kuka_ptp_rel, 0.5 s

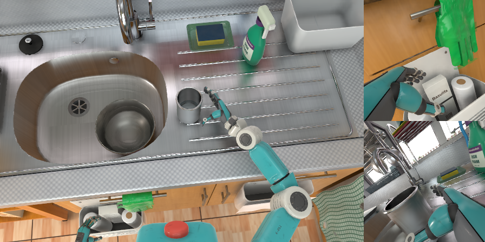R joints 75 51 -64 84 121 -15 42, 499 -111 812, 23 97 -8, 97 -24 0, 63, tips 10 -25 70, 14 87 70, 2 88 71, -8 88 69, -21 82 55. L joints 9 71 -74 78 54 50 39, 232 260 481, 30 -58 -75, -93 0 -37, 56, tips 10 2 82, 14 -64 83, 3 -64 83, -8 -65 80, -19 -64 70. Torso joints 269. Camera 102 -11 1676, 38 -4 -92, -11 -99 0

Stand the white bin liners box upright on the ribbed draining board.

R: PTP_REL {A1 -1.06, A2 13.11, A3 11.47, A4 0.24, A5 10.74, A6 -15.40, A7 -5.41}
R: GRIP(63.3)
R: SET_little({little_x -0.1, little_y 1.0, little_z -0.7})
L: PTP_REL {A1 0.09, A2 -0.27, A3 -0.06, A4 -0.40, A5 -0.16, A6 0.03, A7 0.17}
L: GRIP(56.6)
SET_torso({t1 0.9})
